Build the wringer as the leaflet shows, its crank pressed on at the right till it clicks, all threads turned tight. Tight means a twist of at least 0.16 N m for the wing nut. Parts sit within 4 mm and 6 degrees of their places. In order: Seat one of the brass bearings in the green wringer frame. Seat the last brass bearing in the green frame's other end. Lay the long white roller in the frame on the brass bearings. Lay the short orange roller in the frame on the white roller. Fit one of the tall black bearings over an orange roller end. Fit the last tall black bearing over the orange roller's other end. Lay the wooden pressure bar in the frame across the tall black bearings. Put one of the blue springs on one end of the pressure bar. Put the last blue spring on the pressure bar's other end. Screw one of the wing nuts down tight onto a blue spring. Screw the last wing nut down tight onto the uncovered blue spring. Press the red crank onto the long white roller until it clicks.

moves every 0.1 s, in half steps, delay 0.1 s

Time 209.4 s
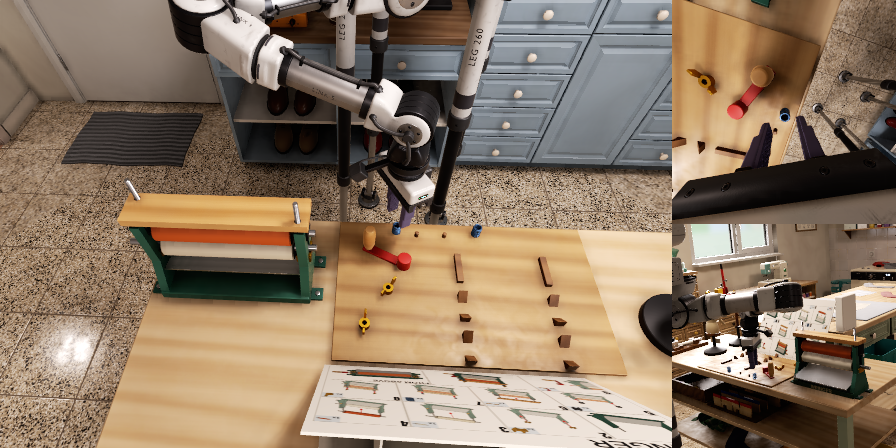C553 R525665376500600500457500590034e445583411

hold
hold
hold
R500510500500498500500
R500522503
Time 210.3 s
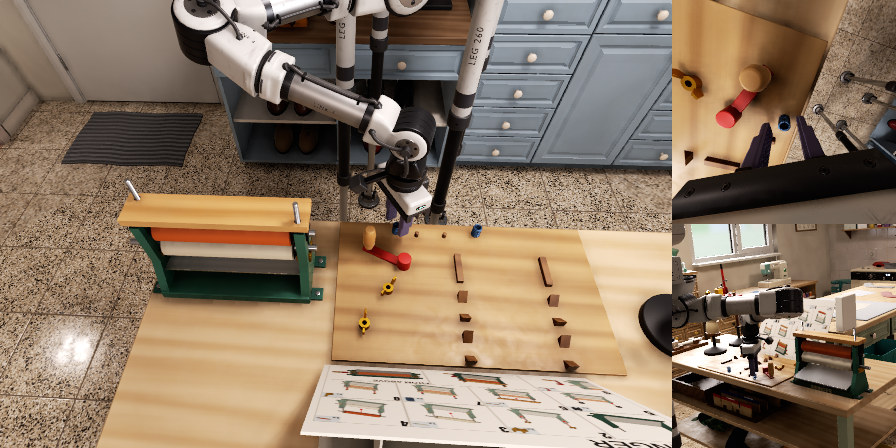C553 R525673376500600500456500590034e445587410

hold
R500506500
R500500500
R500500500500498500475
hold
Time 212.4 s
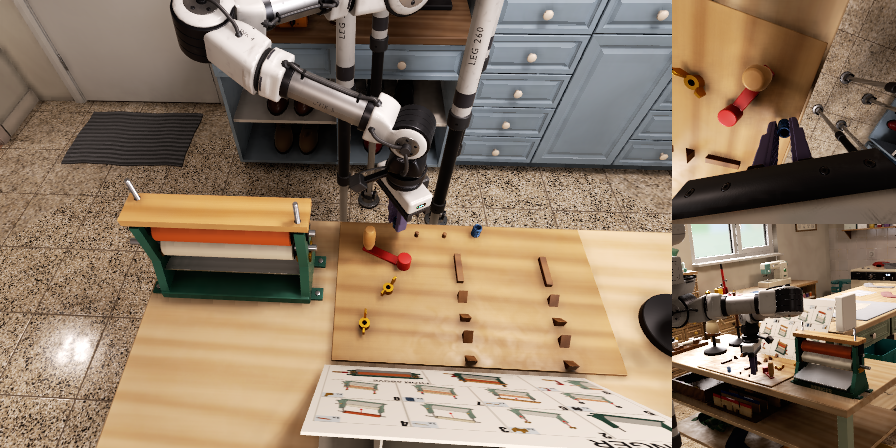C553 R524669376500600500455500589016e445585411

R455400470502490499500e485440547
R446404465500488500500
R442406460500486500500
R438410458500486500500
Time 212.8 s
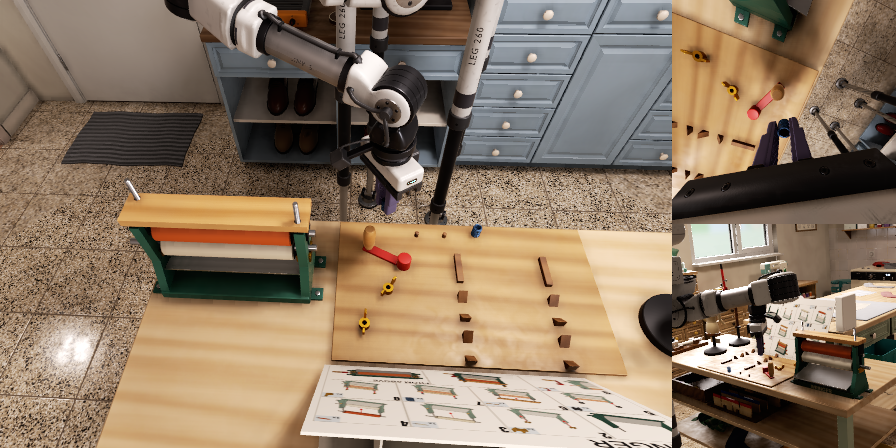C553 R516649370500600500449500586016e442573420

R435412455500486500500
R434416454500486500500e498472525
R434418454500484500500e502472517
R430422452500484500500
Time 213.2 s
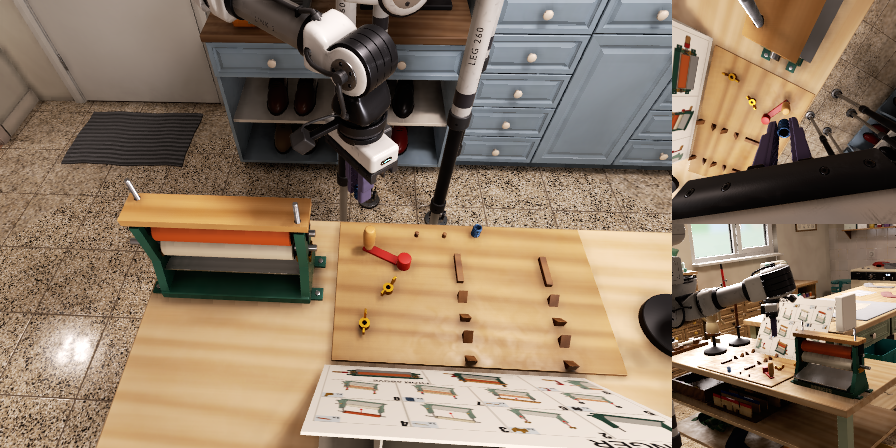C553 R504630361501600500441501581016e441568427

R427426452500484500500
R426436450500484500500
R429450451500482503500
R449482465500488503500
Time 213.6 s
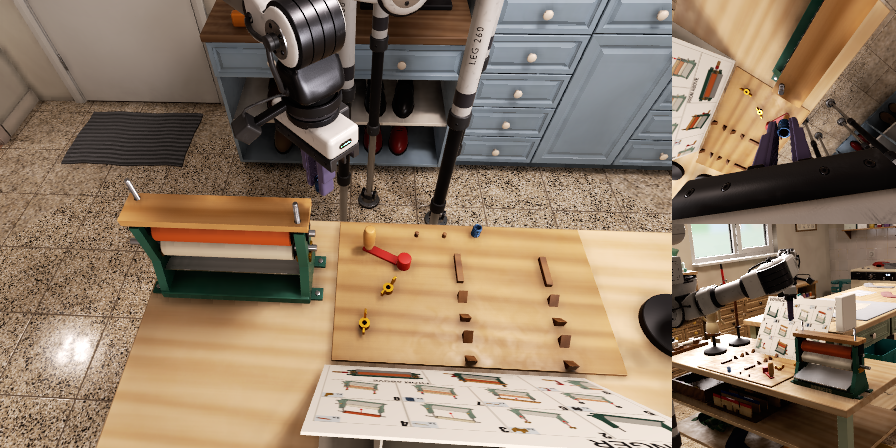C553 R489615351501600500432501573016e441564428

R474512482498494501500e500506494
R492520494e498504501
hold
R500502500500500500500
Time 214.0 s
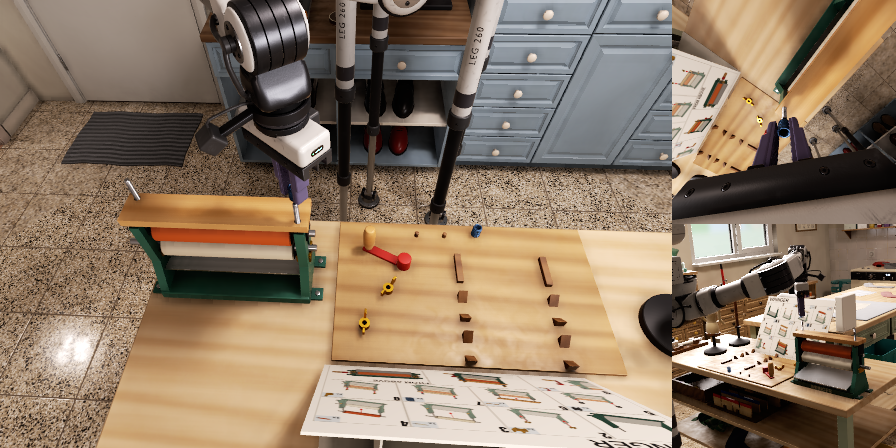C553 R482615346501600500428501569016e441565427

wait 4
R500502500
R500504500501500502500
R500508500
R500510500
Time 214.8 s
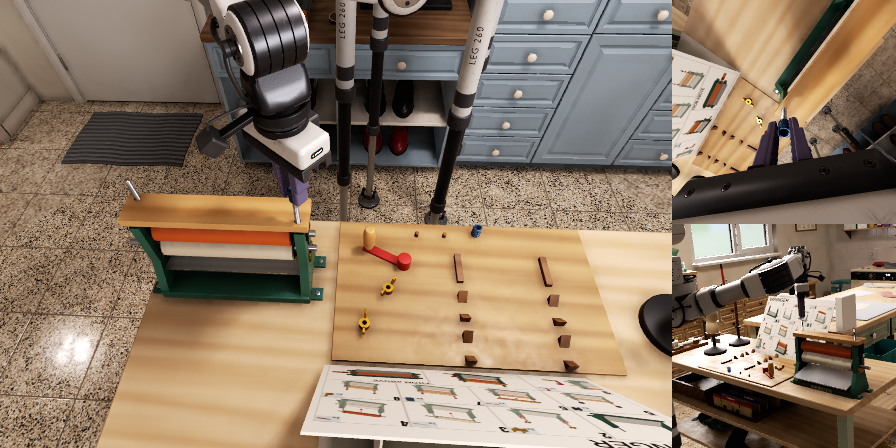C553 R482615346500600500428500569016e441565427

R500512500
R500512500
R500512500
R500512500
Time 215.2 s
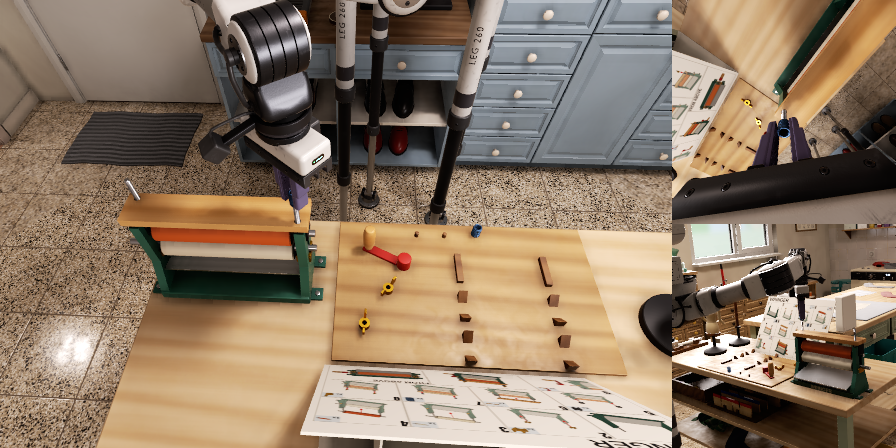C553 R482617346500600500428500569016e441566426

R500512500
R500512500
R500510500
R500510500
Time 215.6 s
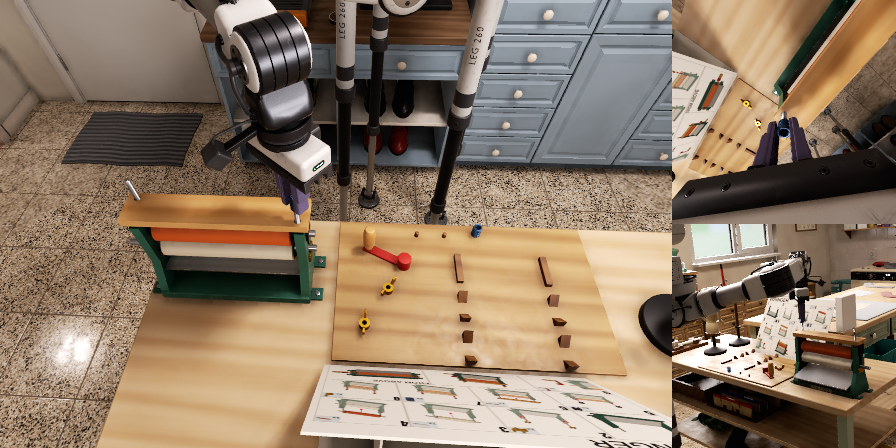C553 R482620346500600500428500569016e441568426

R500512500
R500512500
R500512500
R500512500
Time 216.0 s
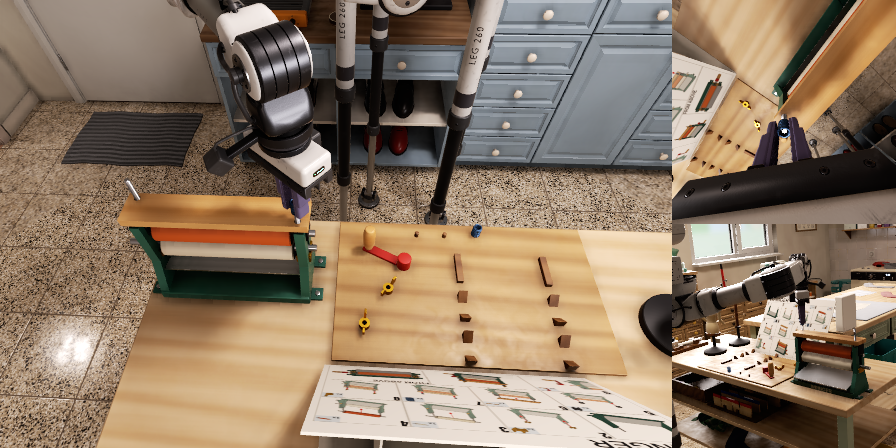C553 R482622346500600500428500569016e441569426

R500512500
R500510500
R500510500
R500510500
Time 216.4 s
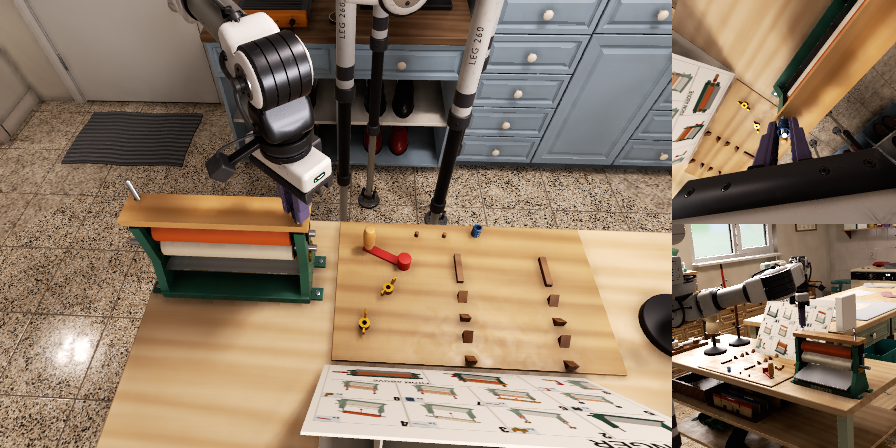C553 R482625346500600500427500569016e440570426

R500508500
R500506500
R498504501
hold
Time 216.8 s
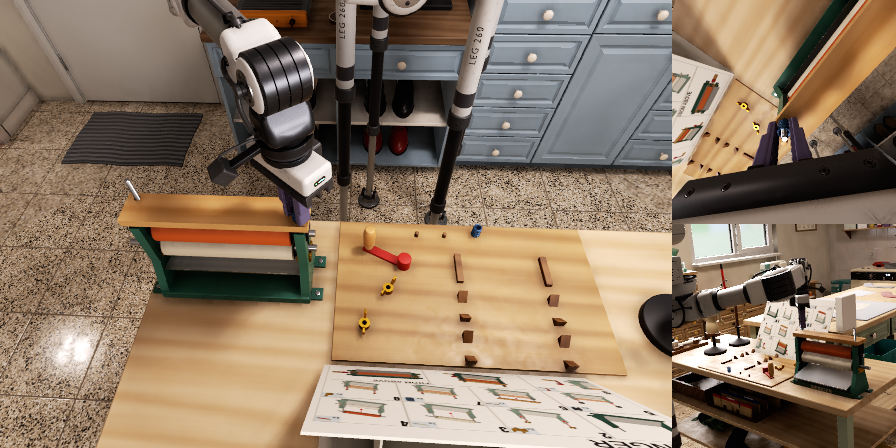C553 R482626346500600500427500569016e440571426

hold
hold
R502500499498500501512
hold
R500500500
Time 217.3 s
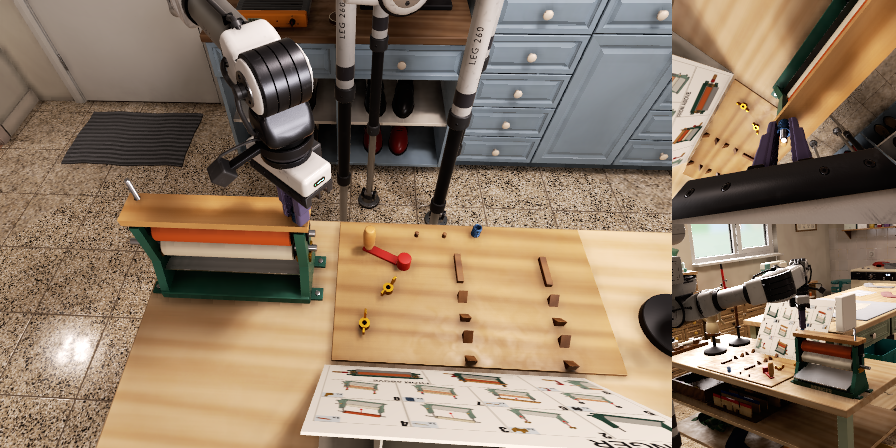C553 R482627346500600500428500569016e440571426

hold
hold
hold
hold
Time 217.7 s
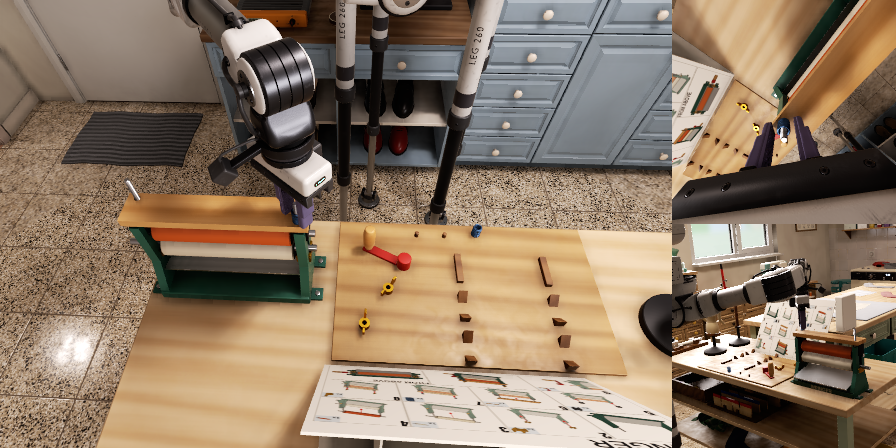C553 R482627346499600499427500569028e440571426

hold
R500484500e504484499
R504464502502498499506
R519444507
R541440514500498500500
R572466522500496500500
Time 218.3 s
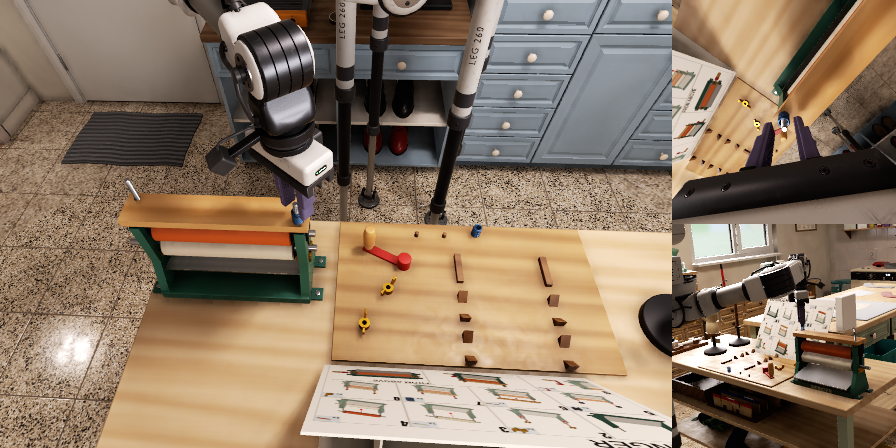C553 R483620347500600500427500568028e441568426

R595500531500494500500e513484478
R607526535500494500500e514492470
R608536537500494500500e516496463
R607540535502494499500e518500456
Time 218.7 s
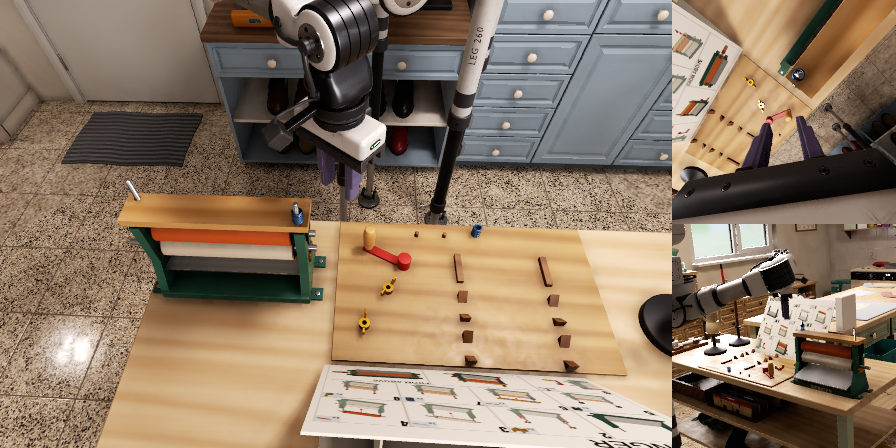C553 R500618352499600500425500566034e443564422

R604544535502494499500
R601550535500494500500
R600554533499494498500
R597558533500494497500
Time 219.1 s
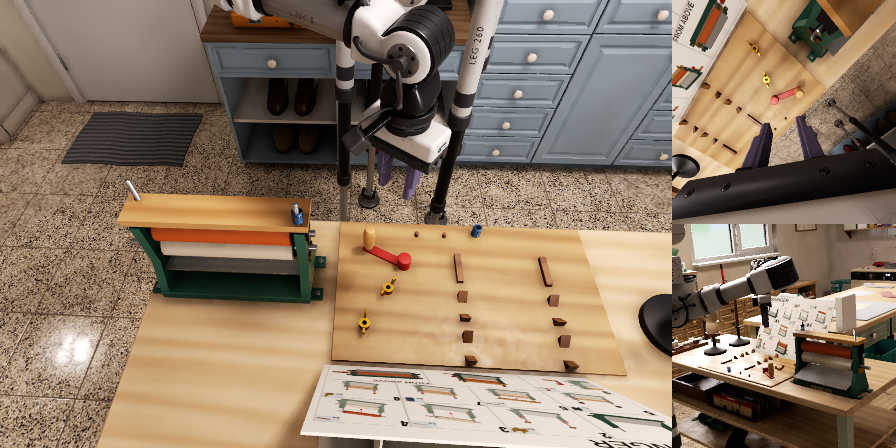C553 R522627360499600500422499563034e448564412

R595562531502494499500
R593568531500494500500e554516425
R591570530
R586572529499496498500
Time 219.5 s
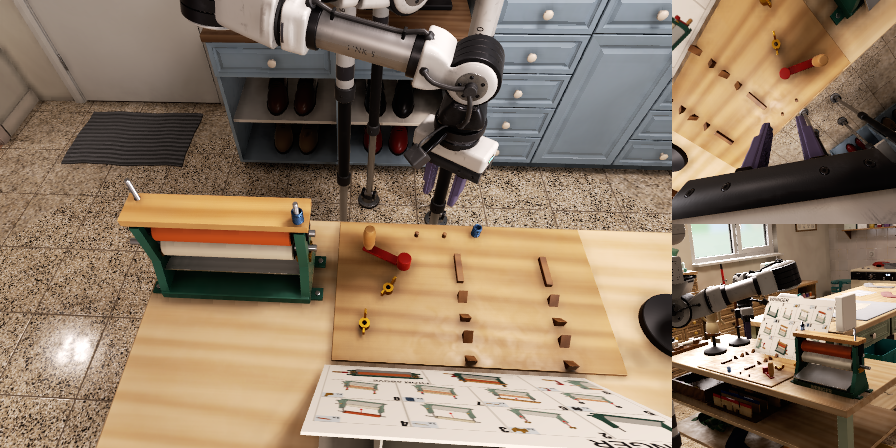C553 R541640367500600501419499559034e457568397

R586576529502494499500
R579580527502494499500
R569580522
R544566515499498498500e548536464
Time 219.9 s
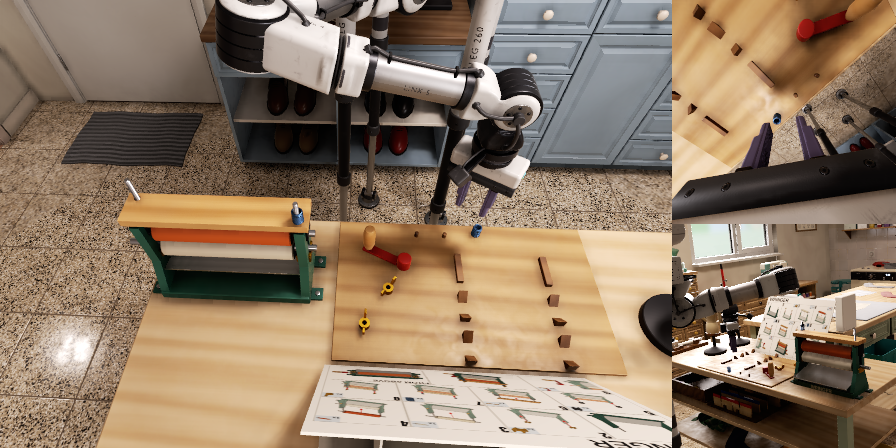C553 R558655373500600501417499556034e471576382

R522548507
R505524503
hold
hold
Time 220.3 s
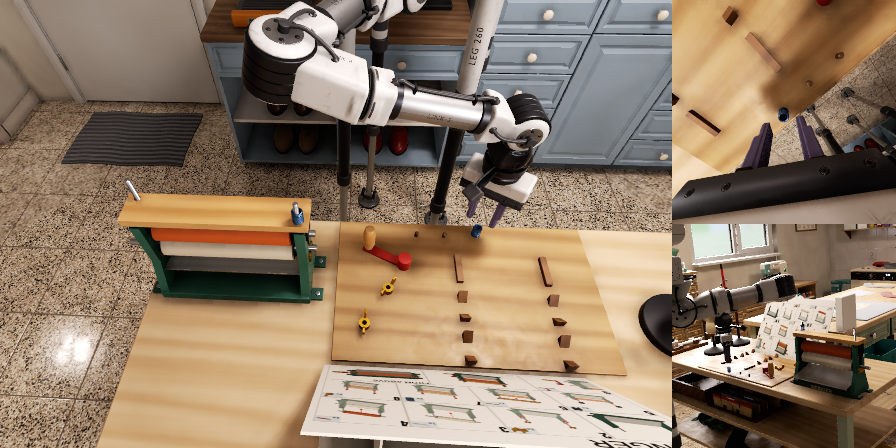C553 R564666375500600501417500556034e477582377

hold
hold
R500510497
R500522497
R500536500498500501500
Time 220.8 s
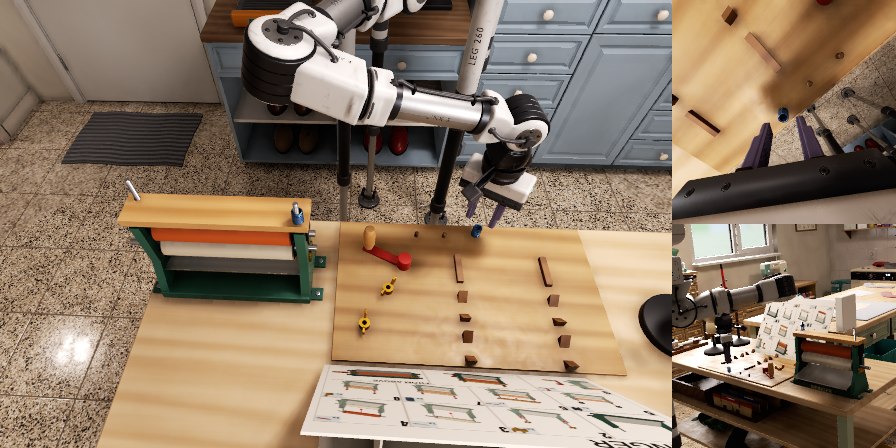C553 R564666375500600501417500556034e477582377

R500542500
R500538500
R500528500
R500516500
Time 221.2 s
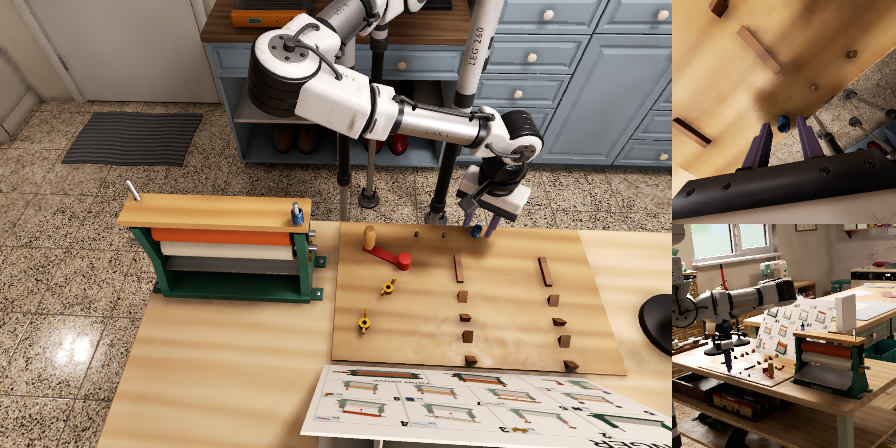C553 R564674375500600500417500556034e478587376

Re502498499
hold
R499498498500500500476
R500500500
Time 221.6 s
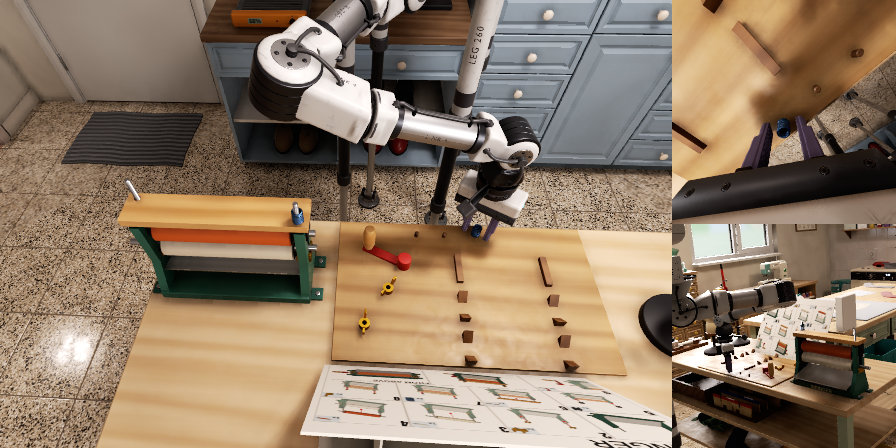C553 R564676375500600500417500556034e479588376

hold
hold
hold
hold
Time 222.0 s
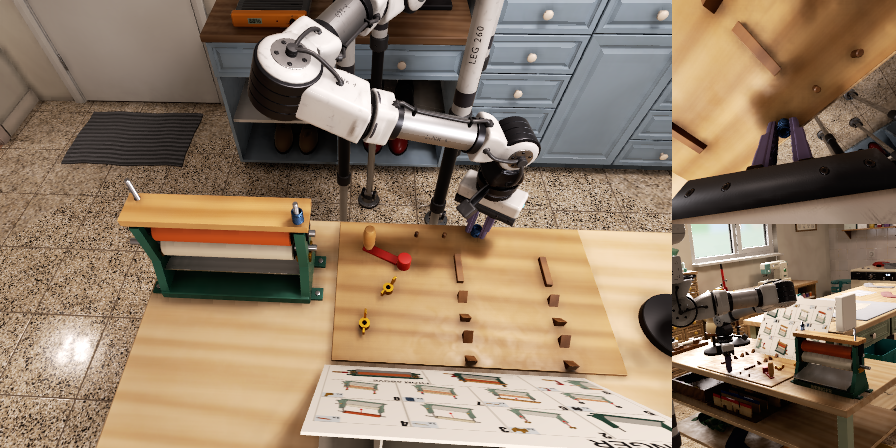C553 R564676375500600500417500556017e479588376

hold
R500500500500500500493
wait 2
R500482500
R497462500
R482436497e477456517
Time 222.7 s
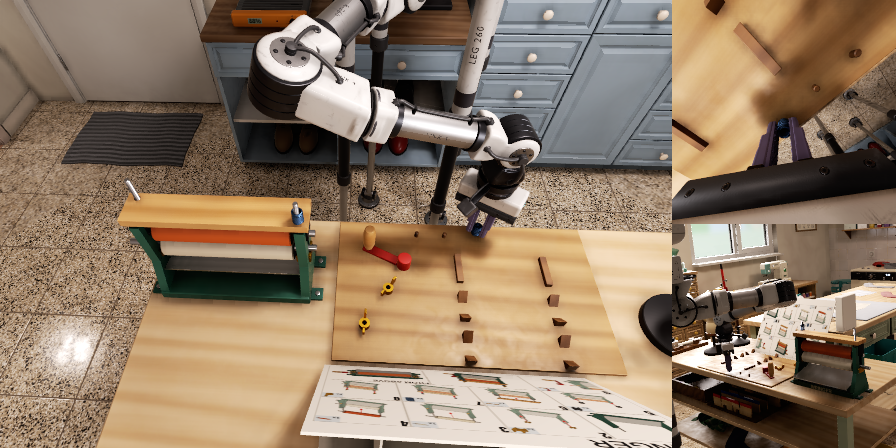C553 R564674374500600500417500556016e478587376

R464418494e456444532
R438414492e436444552
R418424491e422448569
R404436490e414454584
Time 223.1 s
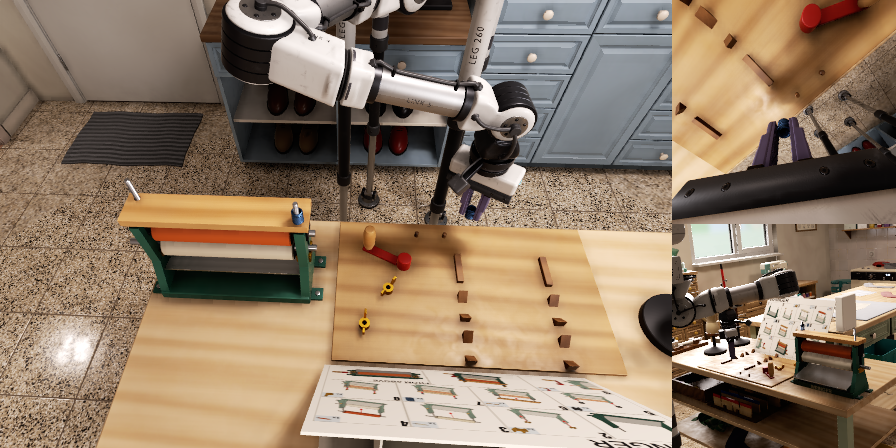C553 R555658373500600500417500556016e470578382

R399442489e421462592
R396444489e426468598
R396446489e433474600
R395448488e444474601
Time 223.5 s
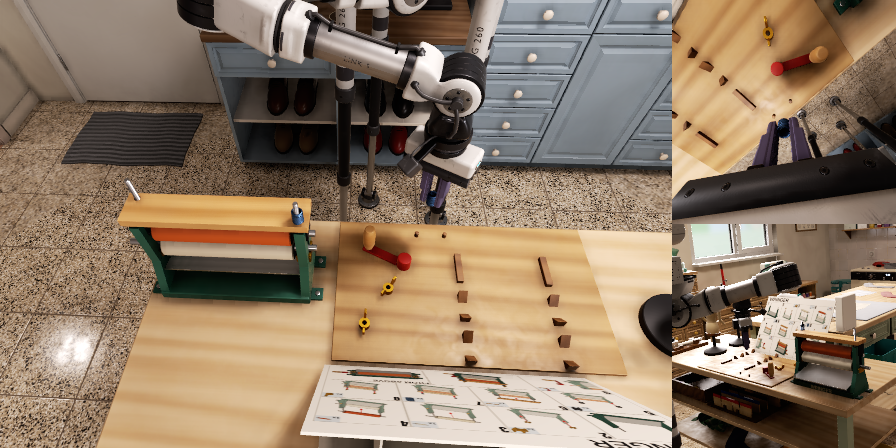C553 R535646371500600500417500556016e454569401

R395450488
R395452488
R395452488
R392454488
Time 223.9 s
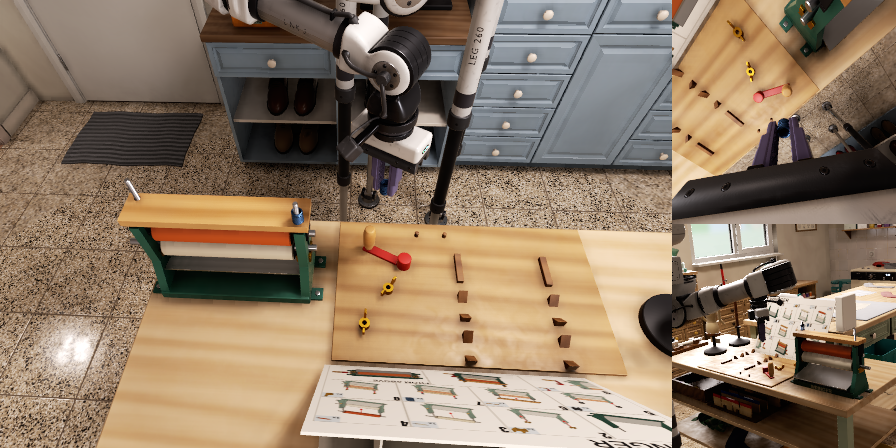C553 R513636369500600500417500556016e443566421

R393456489e480492578
R393458489e486492570
R392460488e491494560
R390462489e493498553
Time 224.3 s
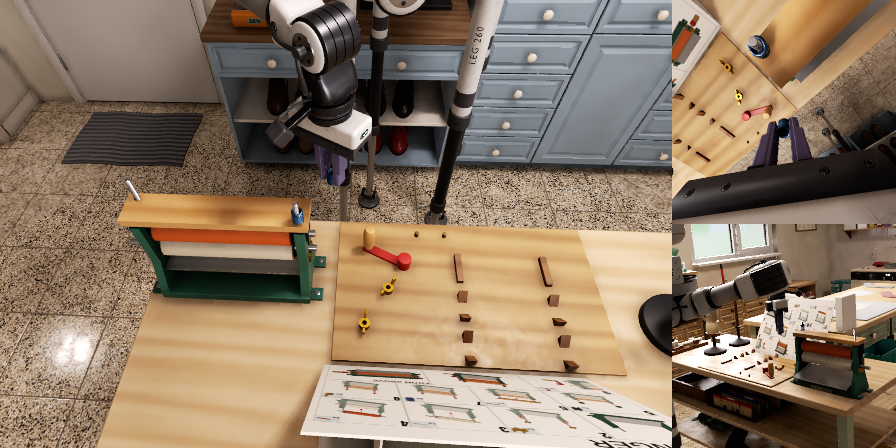C553 R492627366500600500417500556016e439565438

R390464489e495498544
R389466487e496500535
R389468487e498500528
R389470487e500498518
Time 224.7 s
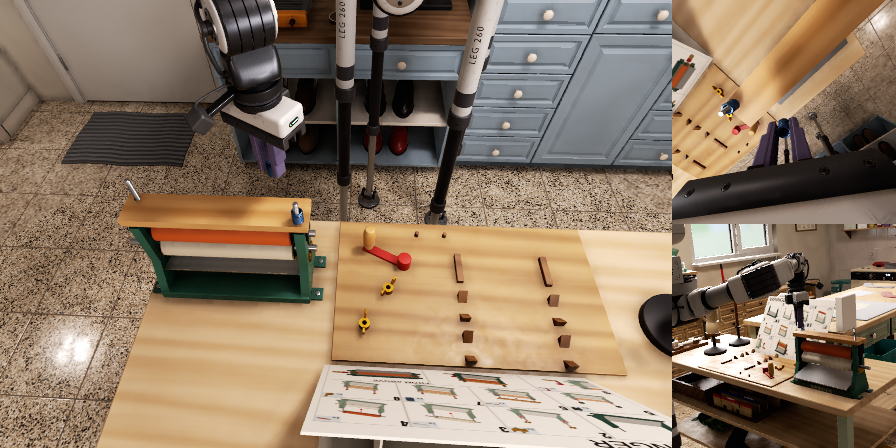C553 R469619363500600500417500556016e437565447

R387472489
R387474489
R387476489
R389478487e501498489
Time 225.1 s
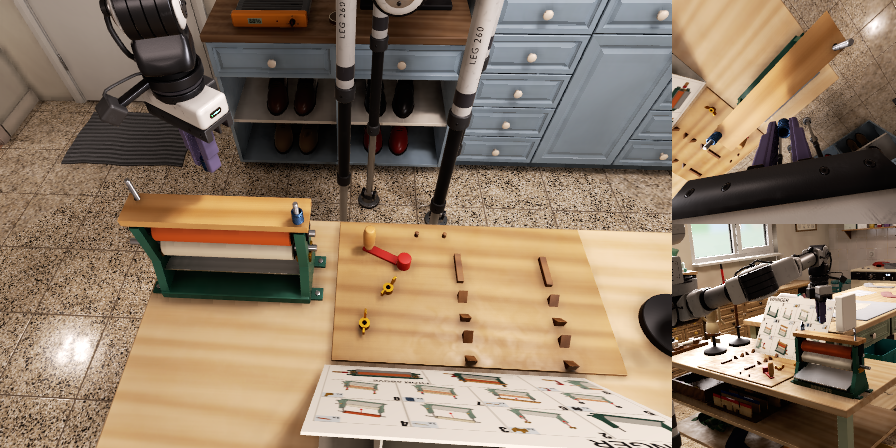C553 R446613361500600500417500556016e437565450

R389482487e501496480
R392492488501500502500e502502477
R403504488e499510472
R434518491e499512480
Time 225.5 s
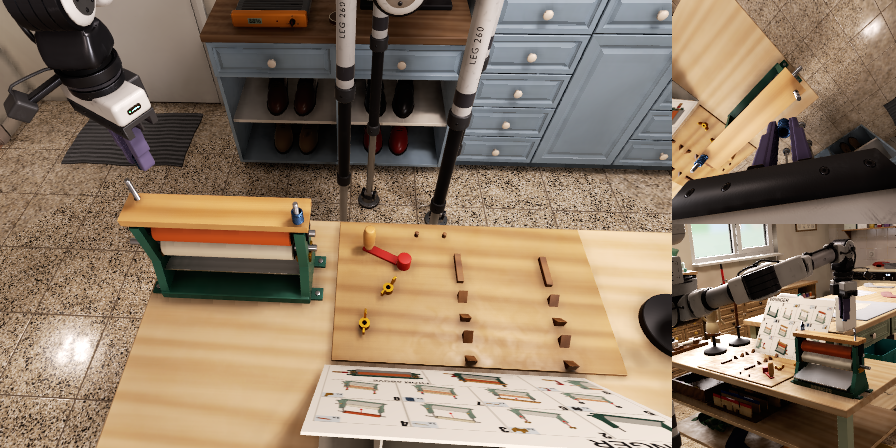C553 R424610358500600500417500556016e437566447

R466528495
R490522498
hold
hold
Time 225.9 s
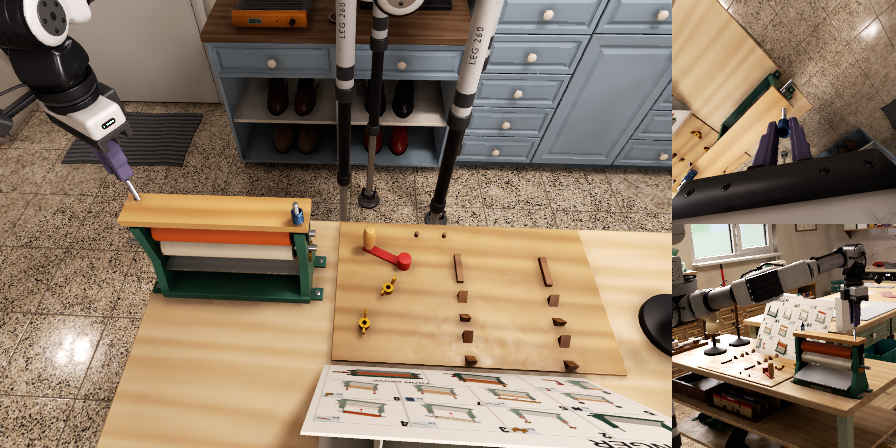C553 R417614357499600500417500556016e437568445

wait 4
R500502500
R501506502
R501508502499500498500
R501510502
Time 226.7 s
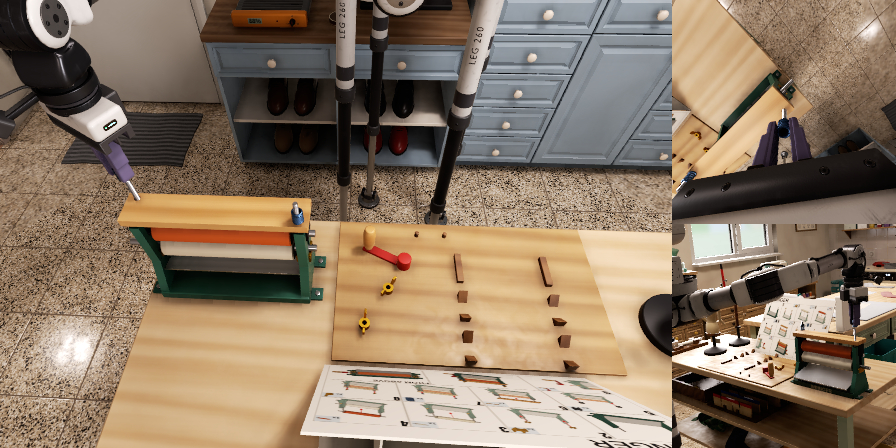C553 R417615357499600500417500556016e437569445

R498510501
R500512500
R500512500
R500512500
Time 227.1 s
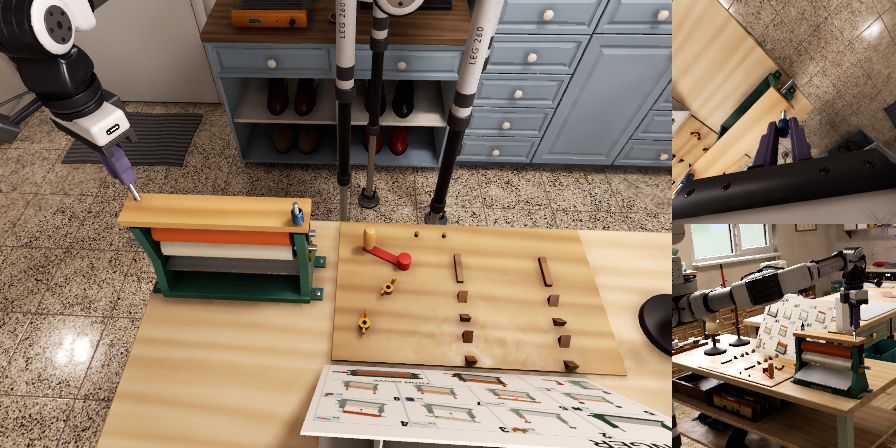C553 R417617357500600499417500556016e436570445

R500512500
R500512500
R500512500
R500512500
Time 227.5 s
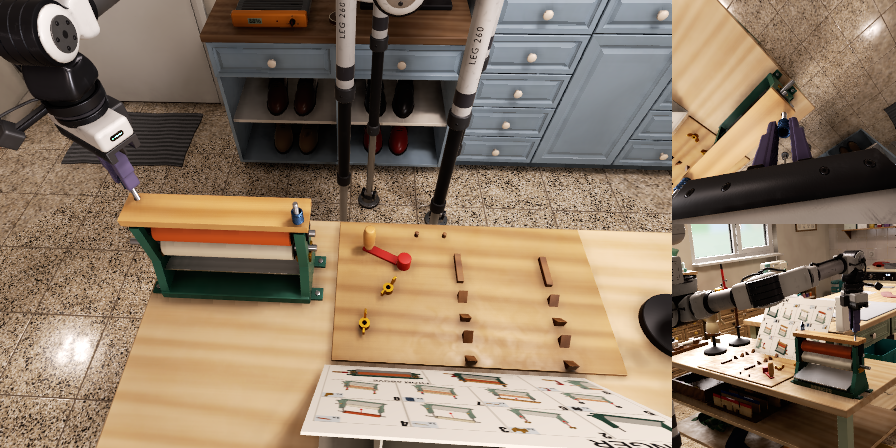C553 R417620357500600499417500556016e436572446

R500512500
R500510500
R500510500
R500510500
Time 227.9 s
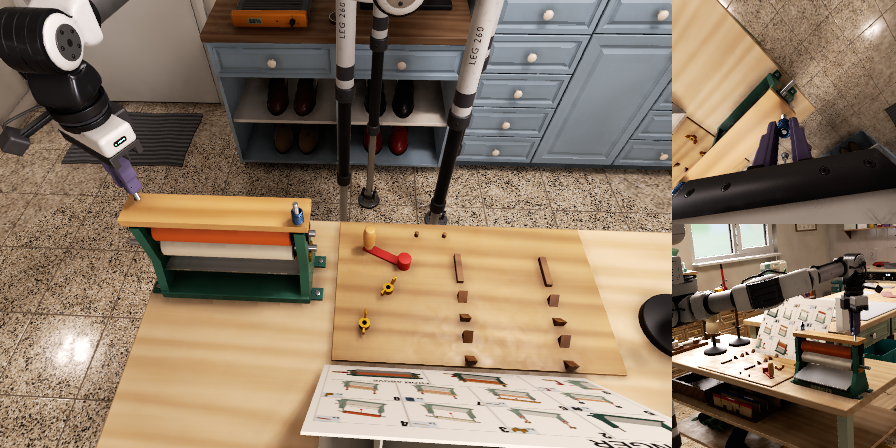C553 R417622357500600499417500556016e436573446

R500512500
R500512500e500498500
R500512500
R500510500
